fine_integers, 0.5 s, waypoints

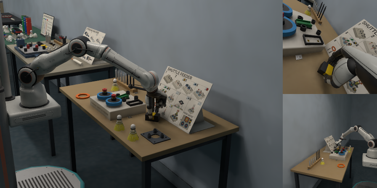R 647 -374 38, 0 0 -100, 77 64 0, 39, tips 22 37 176, 33 98 177, 9 98 177, -14 58 85, -30 57 76. Base. Camera -409 -1990 875, 49 80 -35, 86 -52 0
64713,-37406,3753,-13413,-28408,-4,3946,2170,3706,17596,3343,9786,17741,925,9777,17722,-1362,5751,8465,-3009,5741,7633,0,0,0

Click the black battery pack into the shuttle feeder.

64233,-35185,8500,-10401,-29654,-16,2448,2261,5006,17294,3266,9196,17634,901,9142,17526,-1467,5933,8065,-3023,5864,7277,-2,5,0
